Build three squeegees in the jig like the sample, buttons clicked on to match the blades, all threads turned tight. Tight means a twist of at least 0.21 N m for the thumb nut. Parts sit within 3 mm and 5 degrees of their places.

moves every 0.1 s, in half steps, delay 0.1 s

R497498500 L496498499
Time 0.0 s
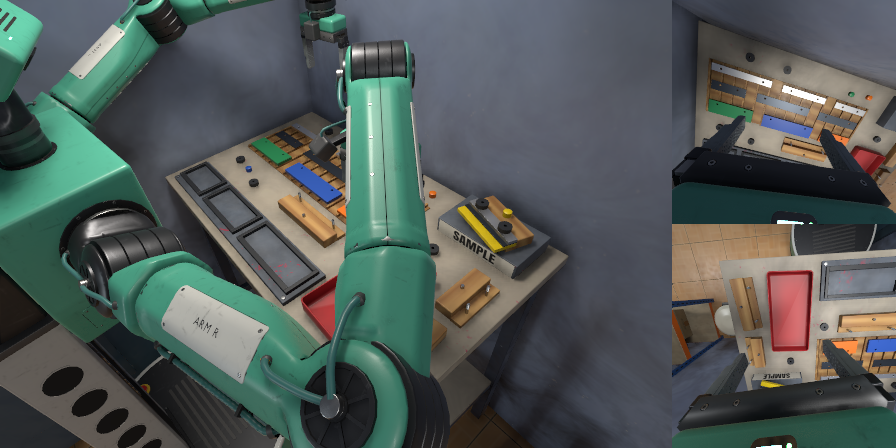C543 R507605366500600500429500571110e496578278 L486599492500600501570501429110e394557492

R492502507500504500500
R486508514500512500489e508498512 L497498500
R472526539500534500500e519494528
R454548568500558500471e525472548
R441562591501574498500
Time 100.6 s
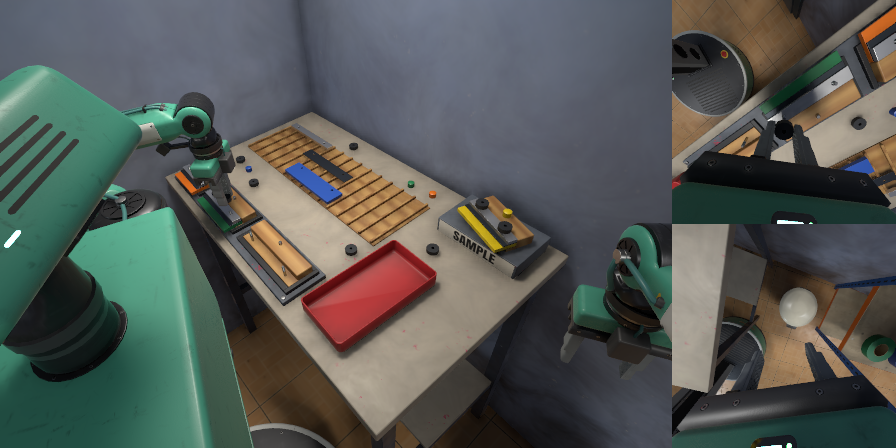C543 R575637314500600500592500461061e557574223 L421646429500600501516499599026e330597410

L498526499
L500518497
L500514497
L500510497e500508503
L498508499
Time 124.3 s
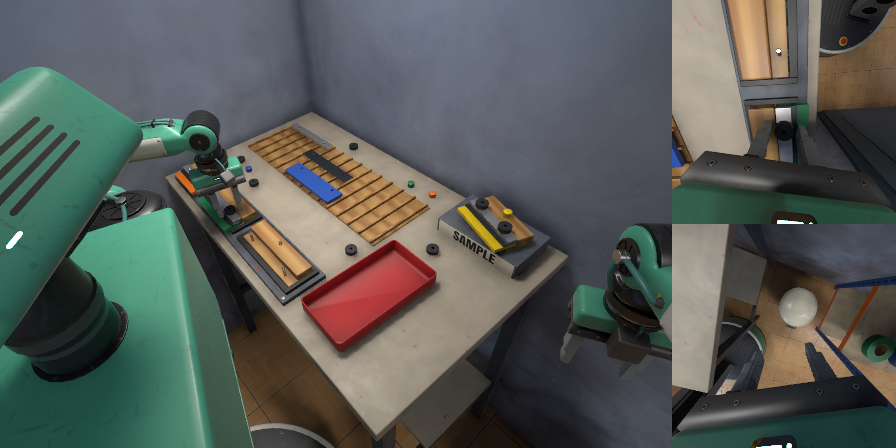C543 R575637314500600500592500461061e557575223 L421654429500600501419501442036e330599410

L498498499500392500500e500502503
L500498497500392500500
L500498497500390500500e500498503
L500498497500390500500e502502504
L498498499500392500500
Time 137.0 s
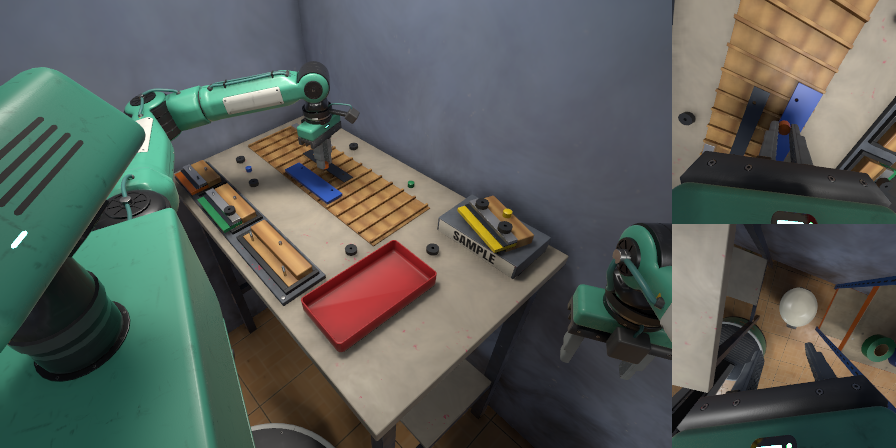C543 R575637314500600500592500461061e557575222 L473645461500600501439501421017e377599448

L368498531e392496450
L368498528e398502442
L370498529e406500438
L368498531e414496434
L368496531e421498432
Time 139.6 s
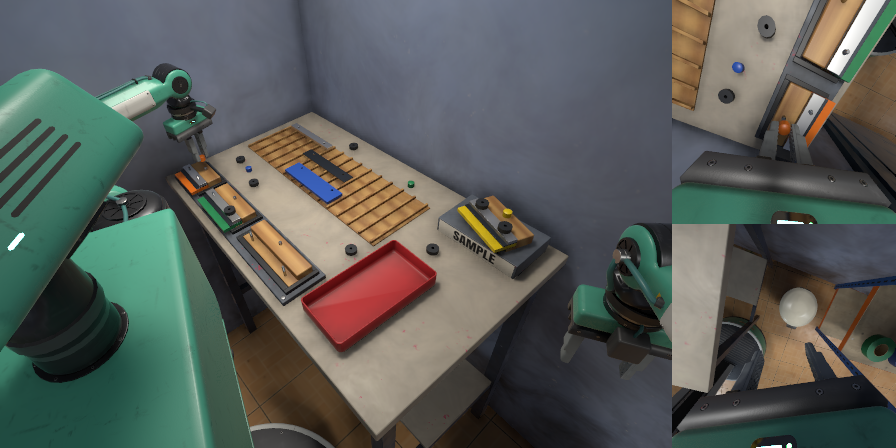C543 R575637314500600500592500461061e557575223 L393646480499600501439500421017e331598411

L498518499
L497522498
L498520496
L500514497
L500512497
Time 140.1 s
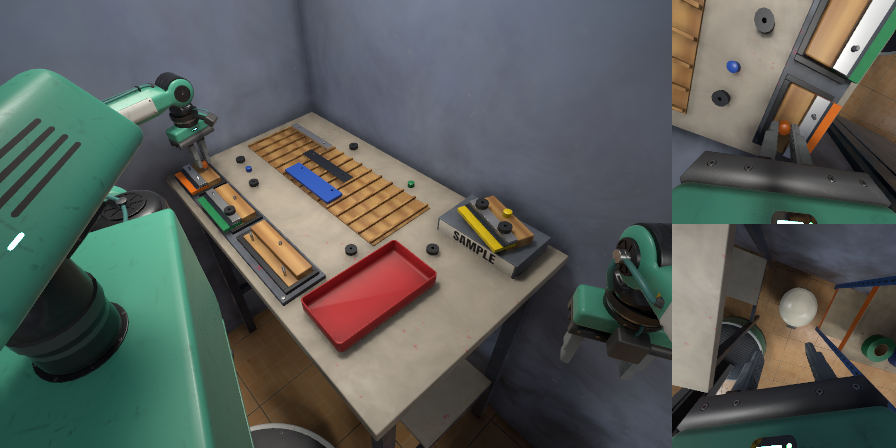C543 R575637314500600500592500461061e557575223 L393651480500600501439501421017e331599410

L498514499
L498514499
L498512499
L500514497
L500518497
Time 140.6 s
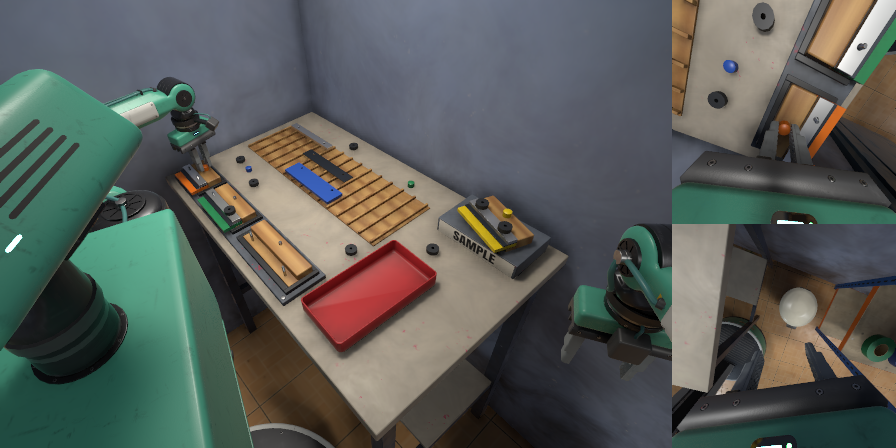C543 R575637313500600500592500461061e557575223 L393654480500600502439502421017e331599410

L498522499
L498520499e500512503
L498518499e500510500
hold
hold
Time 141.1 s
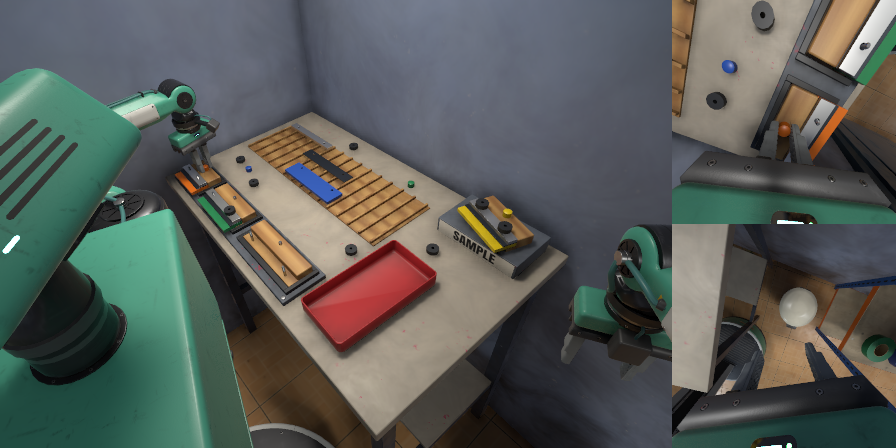C543 R575638313500600500592500461061e557575223 L393655480500600502439502421017e331600410

hold
L498508499
L498502499
L498498499
L498496499
hold
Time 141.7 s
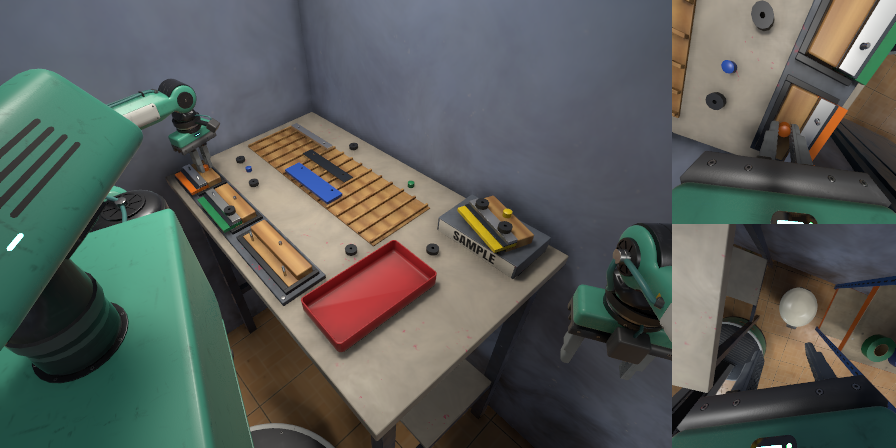C543 R575637314500600500592500461061e557575223 L393655480500600501439501421017e331600410

L498494496
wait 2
L500496497
hold
L500496497500498500510
L500496497500498500509
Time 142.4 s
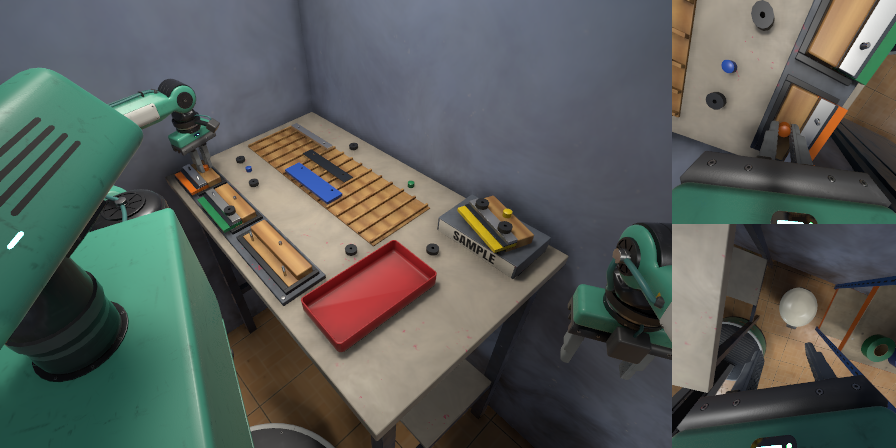C543 R575637314500600500592500461061e557575223 L393655480500600501439501421017e331600410

hold
hold
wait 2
L498496499
L498484499
L501470498
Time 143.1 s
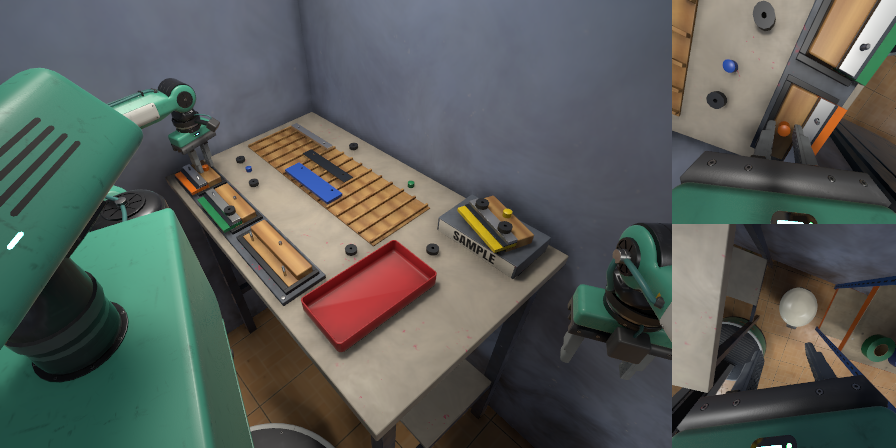C543 R575637314500600500592500461061e557575223 L393654480500600501439501421026e331599410

L513464500500494500500
L532464505500486500500
L570476515500468500500e540502555
L607490523500452500504e563506578
L626498528500444500500e578502588
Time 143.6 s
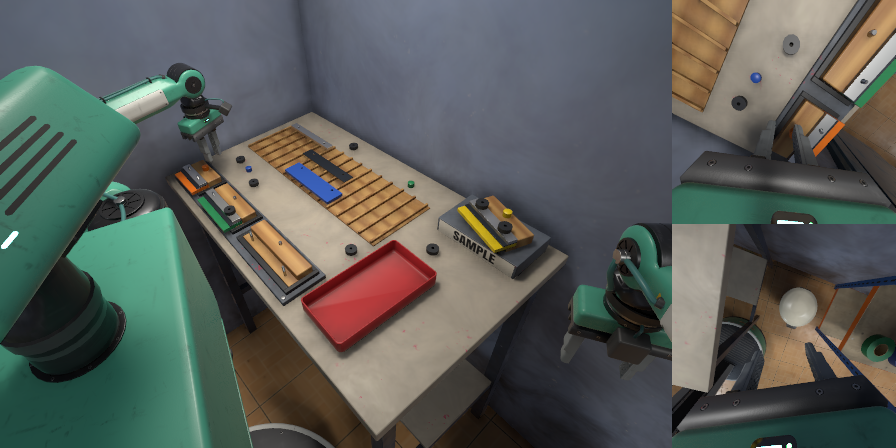C543 R575637314500600500592500461061e557574223 L408647484500600501459501409030e339599421

L631500528500440500500e588500585
L631496528500440500500e599498581
L631496528500440500505e604504578
L633498529500438500500
L633496529501438498500
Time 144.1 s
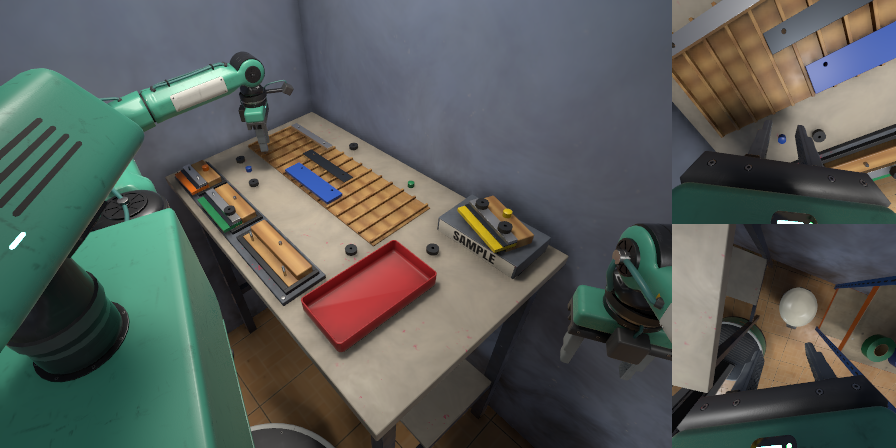C543 R575637314500600500592500461061e557574223 L444647493500600500515501401035e366599443

L631498528503438500500
L631496528503440500500
L633496529501440498500
L632496530501440498503e638504528
L626498528501442498500e639500518
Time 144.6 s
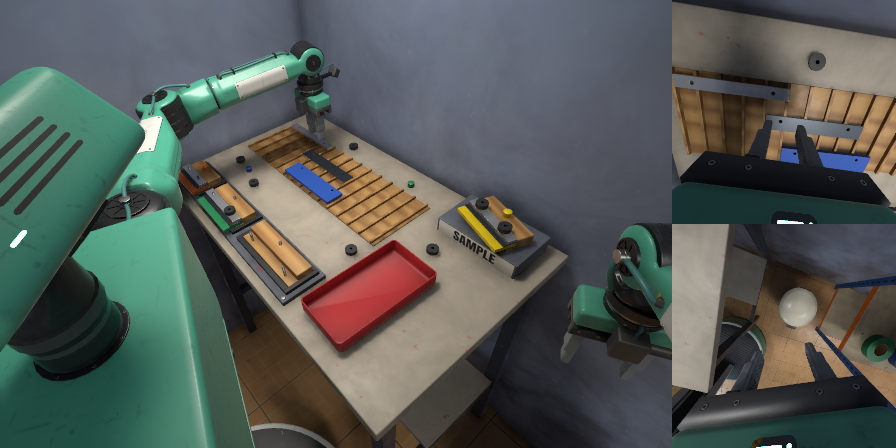C543 R575637314500600500592500461061e557574223 L481647501500600501566501425038e400601454

L613498526503446500500e629500508
L578508518503462500500e594502501
L541518510501480498500
L512522504501492498500
L500522500
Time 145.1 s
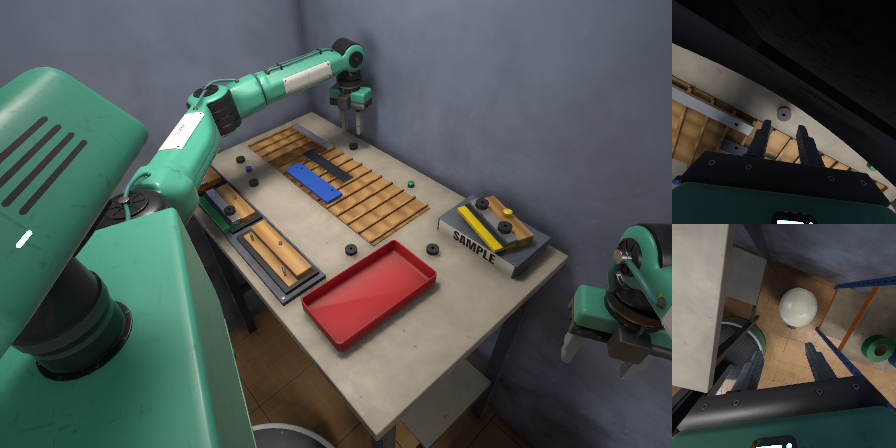C543 R575637314500600500592500461061e557574222 L499651506500600501585501448038e421602455

L498512499
hold
hold
hold
hold
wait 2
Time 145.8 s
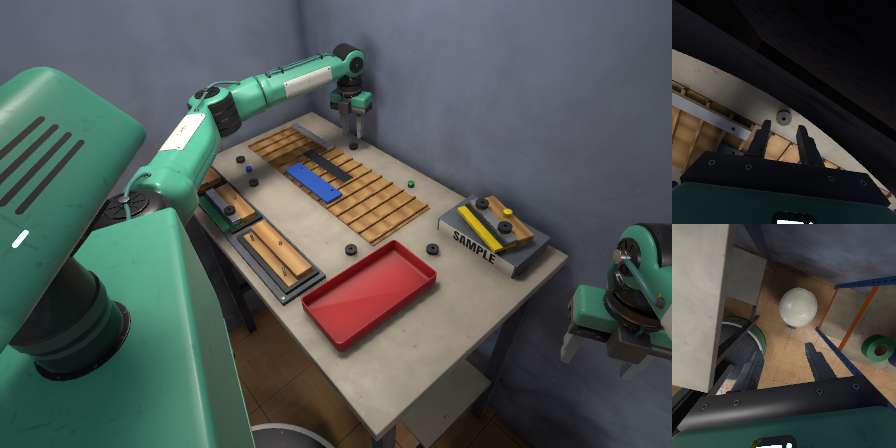C543 R575637314500600500592500461061e557574222 L499653506500600501585501448038e421602455

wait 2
L497514498
L497532498
L497540498
L500538497
L500526497
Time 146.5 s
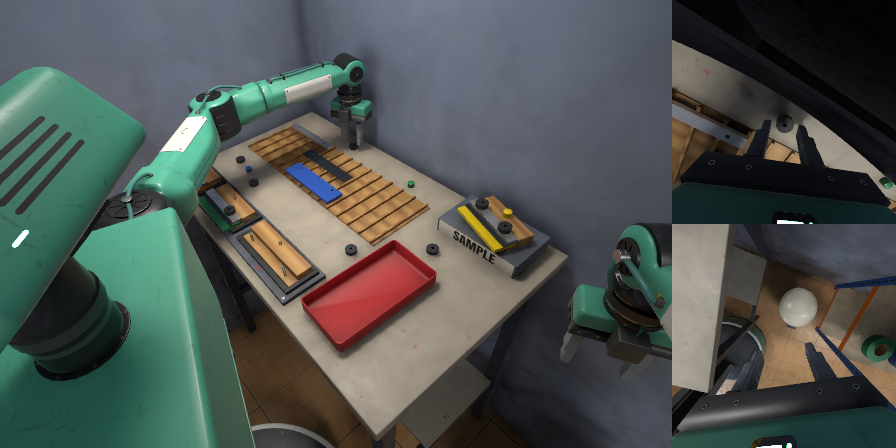C543 R575637314500600500592500461061e557574222 L499660506500600501585501448038e420604455

L500514497500498500493
L498504496
hold
L498498499
L498498499500500500486
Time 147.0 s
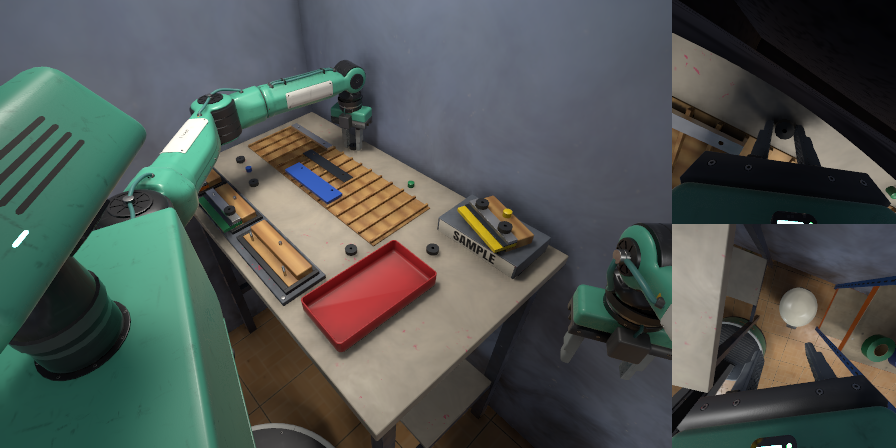C543 R575637314500600500592500461061e557574222 L499663506500600501586501448031e420606455

L500496497
L500496497
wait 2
L500480497
L498458496
L494426495501498498500
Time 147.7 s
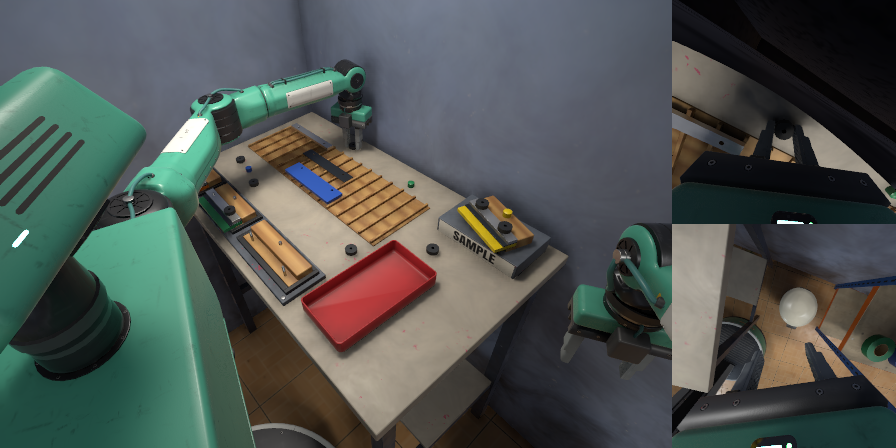C543 R575637314500600500592500461061e557574222 L499662506500600501586501448027e421605455

L487408490500492500500
L457426474500472500500e456478504
L425460453500450500500e412488499
L395482437500430500500e380496494
L379490427497418500500e367496481
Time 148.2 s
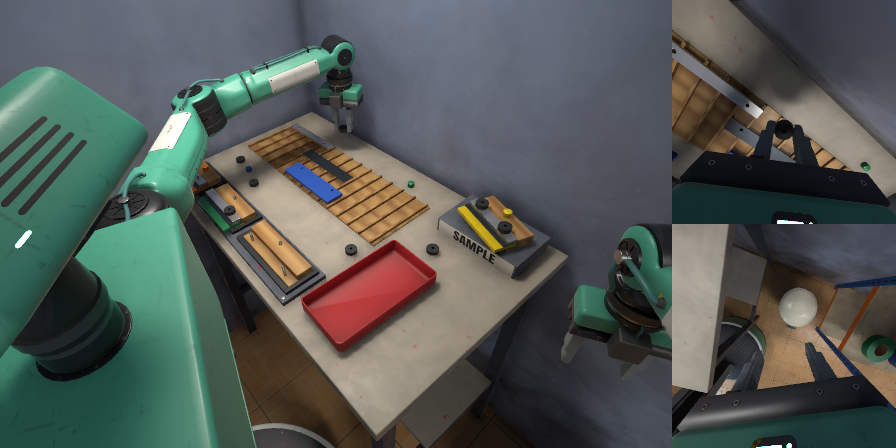C543 R575637314500600500592500461061e557574222 L488645499500600502596500473027e401600455

L373494422497412500500
L374494420497410500500
L374494420497412500500
L374494420497412500500e375496442
L373494422497412500500e377502430
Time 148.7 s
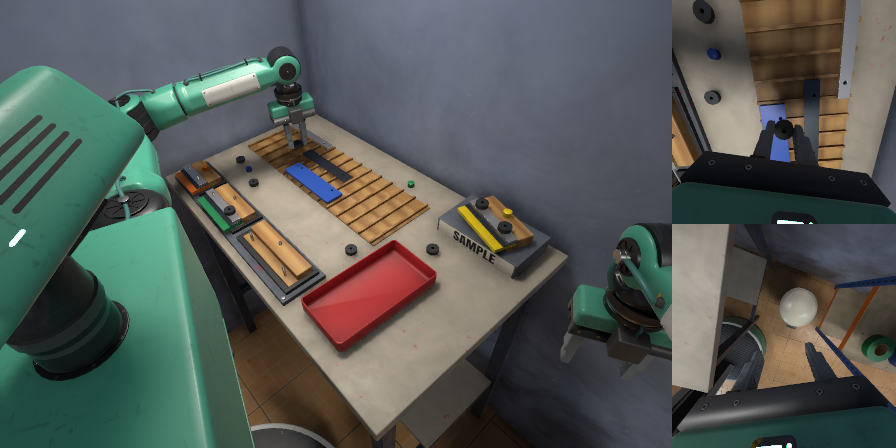C543 R575637314500600500592500461061e557574223 L454643479500600502585499552027e365599442

L373492422498412499500e381504418
L373492422499412502500e390498410
L374494420499412502500e394498398
L379494424497414500500e405498391
L390494430498422499500e416504390
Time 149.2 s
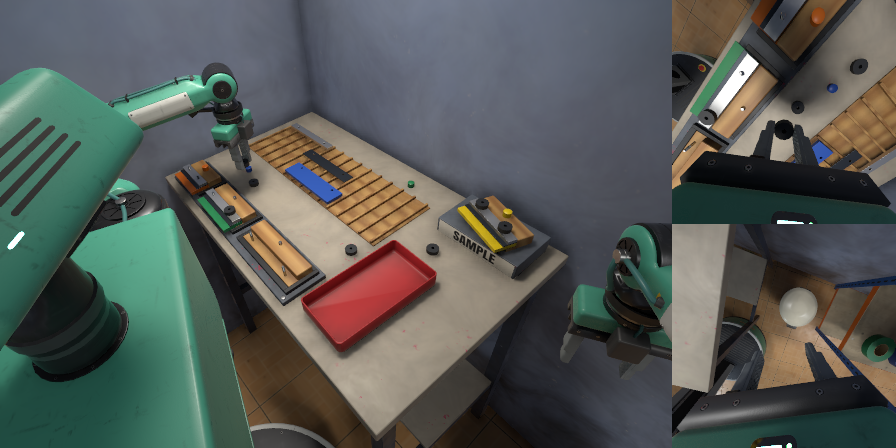C543 R575637314500600500592500461061e557575223 L424642460500600502528498596027e339599422

L420494449500444500500e445502415
L454498471499468502500e470502454
L482500488499486502500e492496484
Le497498498
hold
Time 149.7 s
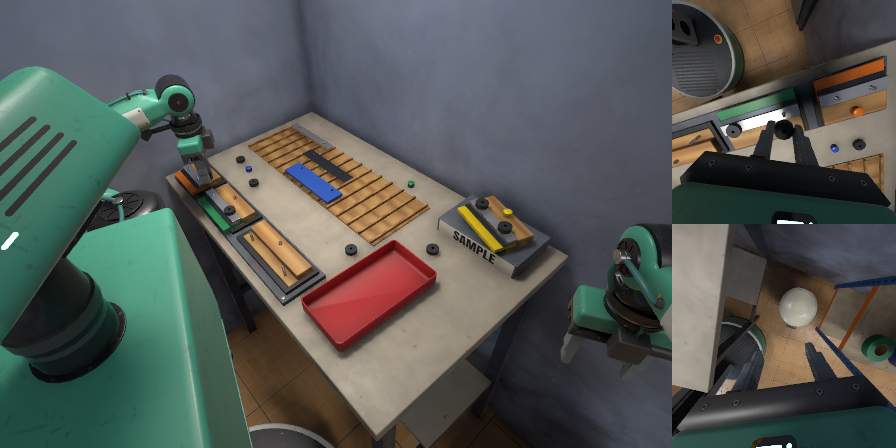C543 R575638314500600500592500461061e557574223 L406642449500600501483499599027e326600403

hold
hold
hold
hold
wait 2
L497508498
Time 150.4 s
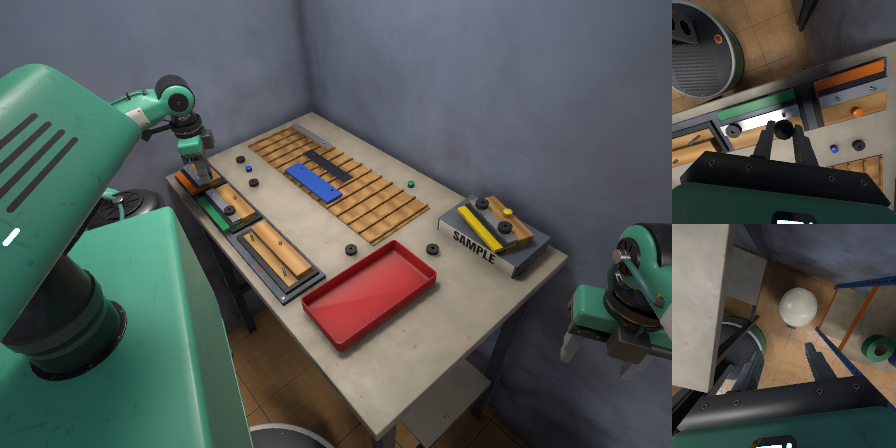C543 R575637314500600500592500461061e557574223 L406642449500600501483499599027e326600403

L497520498
L498530499
L498534499
L500528497500500500500
L500518497
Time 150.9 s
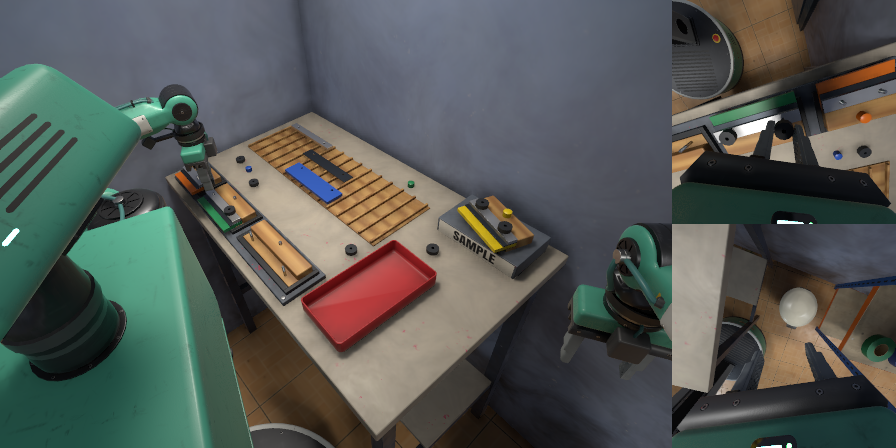C543 R575637314500600500592500461061e557574223 L406648449500600501483499599027e326600402

L500512497
L500510497e502508504
L500508497
L498506499
L498502499
